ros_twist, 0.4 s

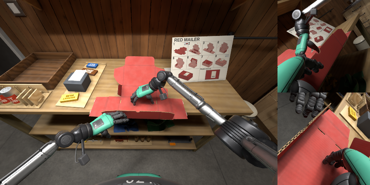R 498 -25 879, 6 -3 -100, -1 100 -3, 96, tips 15 -12 123, 21 98 126, 4 106 125, -12 107 122, -28 104 102. L 338 103 889, 27 -37 -89, -55 70 -46, 96, tips 15 12 123, 22 -106 124, 4 -106 125, -15 -109 121, -27 -101 104. Base. Head 0 45. Camera 96 0 1402, 68 0 -73, 0 -100 0

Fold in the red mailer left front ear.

right_twist: {linear: {x: 0.000, y: 0.000, z: -0.002}, angular: {x: 0.00, y: 0.00, z: 0.00}}
right_gripper: {position: 0.095}
right_thumb: {thumb_x: 0.000, thumb_y: 0.000, thumb_z: 0.000}
right_index: {index_x: 0.001, index_y: -0.003, index_z: 0.001}
right_middle: {middle_x: 0.000, middle_y: 0.000, middle_z: 0.000}
right_ring: {ring_x: 0.000, ring_y: 0.000, ring_z: 0.000}
right_little: {little_x: 0.000, little_y: 0.000, little_z: 0.000}
left_twist: {linear: {x: -0.088, y: 0.045, z: -0.084}, angular: {x: -0.45, y: 0.03, z: 0.08}}
left_gripper: {position: 0.096}
left_thumb: {thumb_x: 0.000, thumb_y: 0.000, thumb_z: 0.000}
left_index: {index_x: 0.000, index_y: 0.000, index_z: 0.000}
left_middle: {middle_x: 0.000, middle_y: 0.000, middle_z: 0.000}
left_ring: {ring_x: 0.008, ring_y: 0.006, ring_z: 0.003}
left_little: {little_x: 0.000, little_y: 0.000, little_z: 0.000}
cmd_vel: {linear: {x: 0.000, y: 0.000}, angular: {z: 0.000}}
head: {pan: 0.00, tilt: 0.00}
